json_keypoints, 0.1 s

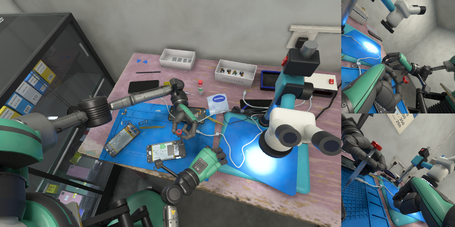R 514 85 48, 60 10 -79, 76 24 61, 0, tips 14 39 124, 22 48 125, 4 50 125, -12 51 122, -28 53 109. L 430 185 88, -81 -57 -14, -58 81 3, 0, tips 18 -37 106, 19 -54 108, 6 -46 62, -10 -43 56, -22 -42 51. Camera 362 -77 694, 13 52 -84, 88 -45 -15
{"right": {"points": [441.7, 73.2, 143.1, 506.8, 82.6, 42.2, 521.9, 87.4, 54.4], "thumb": [13.6, 39.4, 123.6], "index": [21.6, 48.2, 124.9], "middle": [4.3, 49.8, 124.7], "ring": [-12.3, 51.0, 121.8], "little": [-27.8, 52.8, 109.2]}, "left": {"points": [526.9, 253.9, 105.5, 424.3, 193.2, 88.7, 435.9, 176.9, 88.2], "thumb": [17.7, -37.3, 105.6], "index": [19.2, -53.7, 107.6], "middle": [6.4, -45.6, 62.3], "ring": [-10.4, -42.9, 55.9], "little": [-22.0, -41.6, 50.9]}}

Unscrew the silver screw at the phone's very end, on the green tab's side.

{"right": {"points": [441.5, 73.2, 143.2, 506.5, 82.7, 42.3, 521.8, 87.5, 54.6], "thumb": [14.7, 42.4, 122.7], "index": [22.4, 50.7, 124.9], "middle": [4.3, 49.6, 124.6], "ring": [-12.3, 50.9, 121.8], "little": [-27.7, 53.4, 109.2]}, "left": {"points": [526.8, 254.3, 105.7, 424.0, 193.7, 88.8, 436.0, 177.0, 88.3], "thumb": [21.1, -53.4, 96.5], "index": [22.0, -39.5, 98.3], "middle": [6.4, -45.2, 62.8], "ring": [-10.6, -43.1, 55.7], "little": [-21.6, -41.6, 50.8]}}
